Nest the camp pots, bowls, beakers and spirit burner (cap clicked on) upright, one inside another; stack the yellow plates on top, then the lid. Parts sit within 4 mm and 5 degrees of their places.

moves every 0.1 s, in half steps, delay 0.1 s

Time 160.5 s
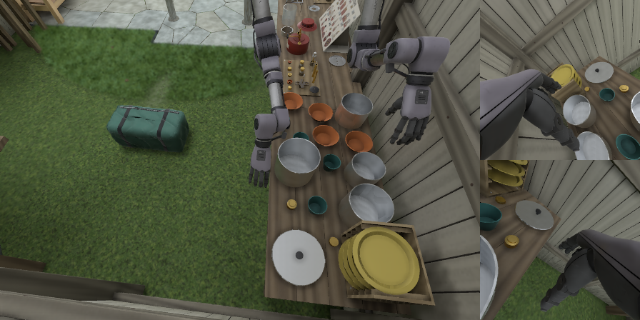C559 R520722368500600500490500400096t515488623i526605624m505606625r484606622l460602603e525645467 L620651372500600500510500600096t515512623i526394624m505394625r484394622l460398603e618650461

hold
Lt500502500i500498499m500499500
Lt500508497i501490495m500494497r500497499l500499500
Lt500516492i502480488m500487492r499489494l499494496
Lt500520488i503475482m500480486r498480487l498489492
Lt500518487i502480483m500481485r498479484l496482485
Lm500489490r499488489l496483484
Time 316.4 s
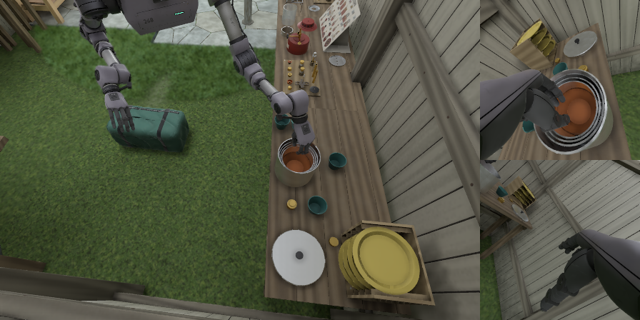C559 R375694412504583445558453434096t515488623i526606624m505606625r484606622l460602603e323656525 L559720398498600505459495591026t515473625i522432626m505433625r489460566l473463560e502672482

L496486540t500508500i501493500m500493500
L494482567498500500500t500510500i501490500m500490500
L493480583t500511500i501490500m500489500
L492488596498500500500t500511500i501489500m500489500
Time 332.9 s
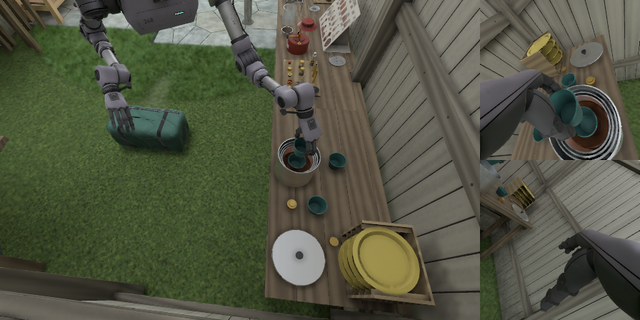C559 R375694412504583445558453434096t515488623i526605624m505606625r484606622l460602603e323656525 L562707392500600500459500591071t516495625i525409625m505408625r488458556l472461551e504669479

L494554501498500492500
L500568500
L502580500t500486500r500499500l500499500
L500578500
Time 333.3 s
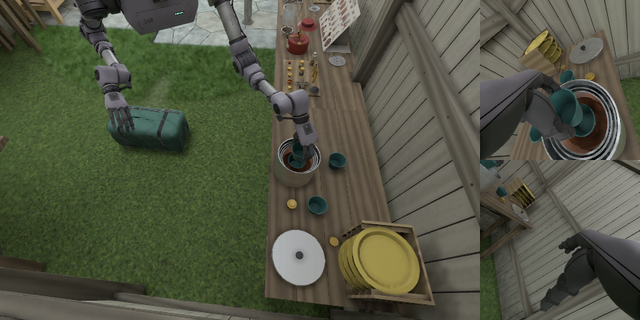C559 R375694412504583445558453434096t515488623i526606624m505606625r484606622l460602603e323656525 L562720392505600499459503591071t516495625i525409625m505408625r488458556l472461551e501670479

L498568500
L498550500
L500538500
L500528500t500490500i500506501m500505500
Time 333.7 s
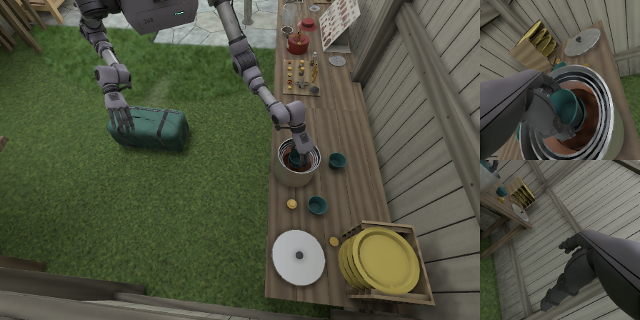C559 R375694412504583445558453434096t515488623i526606624m505606625r484606622l460602603e323656525 L561733393505600499459503591071t515495625i525409625m505408625r488457556l472460551e501669477

L500514500t500497500i500502500m500502500
L500504500t500501500i500499500m500499500
hold
Li500499500m500499500
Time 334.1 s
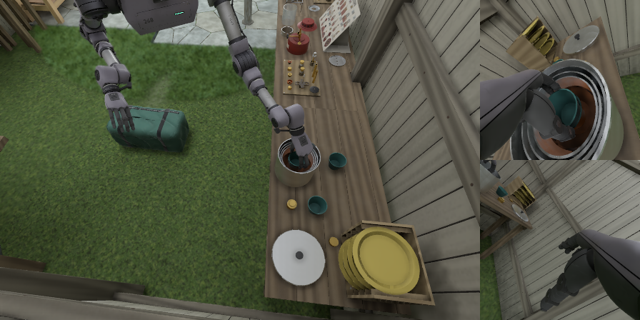C559 R375694412504583445558453434096t515488623i526605624m505606625r484606622l460602603e323656525 L561735392505600499459503591075t515497624i525407625m505407625r488457556l472460551e501669476

Lt501500500i500499500m500499500
Lt500502500i500497500m500497500
Lt500508500i501493500m500494500r500501503l500501502
Lt500510500m500494500r500501505l500501504
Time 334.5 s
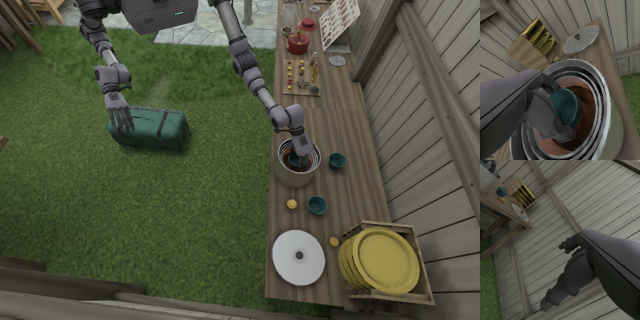C559 R375694412504583445558453434096t515488623i526606624m505606625r484606622l460602603e323656525 L561736392505600499459503591079t515499624i525404625m505404625r488457556l472460551e501669476

Lt500506500i500497500m500497500r500501505l500501504
Lt500501500i500501500m500501500r500501505l500501505
Lm500501500r500501504l500501504
Lr500502504l500501504
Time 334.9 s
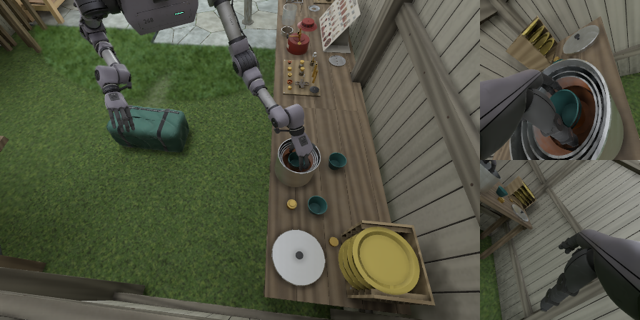C559 R375694412504583445558453434096t515488623i526605624m505606625r484606622l460602603e323656525 L561736392505600499459503591090t515506624i525401625m505401625r489459563l473461557e501669476

hold
hold
L500476500
L500448500
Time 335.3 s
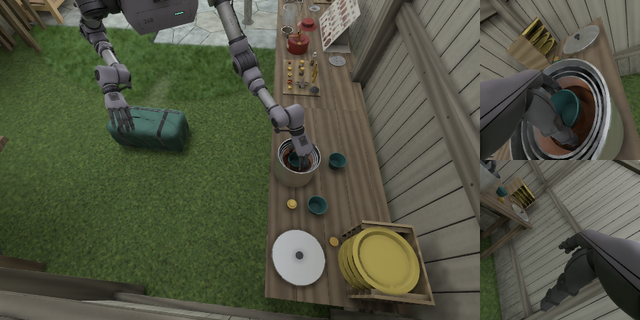C559 R375694412504583445558453434096t515488623i526606624m505606625r484606622l460602603e323656525 L561735393505600499459503591090t515506625i525401625m505401625r489460566l473462560e501669477

L502418502
L508406509500498500500t500502500i500498500m500498500
L526420535500488502500t500505499i500495500m500495500
L545448566501478504500
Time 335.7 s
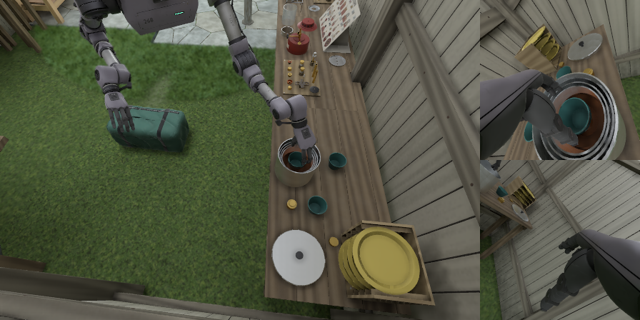C559 R375694411504583445558453434096t515488623i526605624m505606625r484606622l460602603e323656525 L563718394505600499457503590093t515507624i525399625m505400625r489460566l473462560e502672482

L555470586501472504500
L557480586500472502500
L546490570500478502500
L530494547500484502500
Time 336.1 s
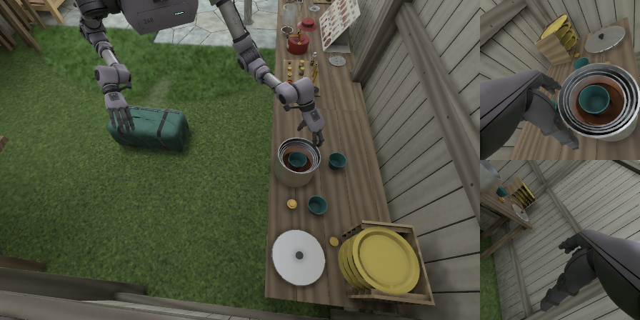C559 R375694412504583445558453434096t515488623i526606624m505606625r484606622l460602603e323656525 L574712411503600500441502580096t515511623i526396625m505396625r489460566l473462560e509674495

L515496523
L506498507
hold
hold
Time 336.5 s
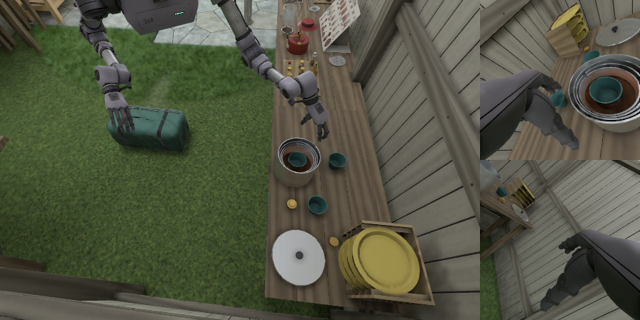C559 R375694412504583445558453434096t515488623i526605624m505606625r484606622l460602603e323656525 L576711415503600500437502577096t515511623i526396625m505396625r489460566l473462560e511674498

B503500498
B513499491
B527498482
B541497473
